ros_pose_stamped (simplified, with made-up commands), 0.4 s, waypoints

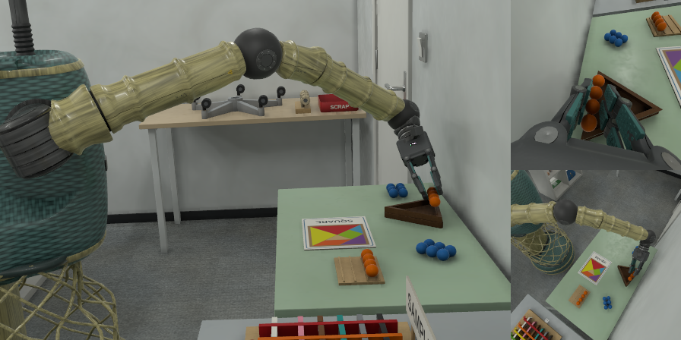R 975 -214 73, -5 -76 -65, -86 36 -35, 24. Camera 249 -1588 560, 20 94 -27, 97 -22 -6
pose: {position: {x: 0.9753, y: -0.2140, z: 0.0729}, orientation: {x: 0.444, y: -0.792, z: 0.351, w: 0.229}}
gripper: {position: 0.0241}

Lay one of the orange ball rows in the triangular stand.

pose: {position: {x: 0.9663, y: -0.2182, z: 0.0650}, orientation: {x: 0.444, y: -0.792, z: 0.351, w: 0.228}}
gripper: {position: 0.0000}
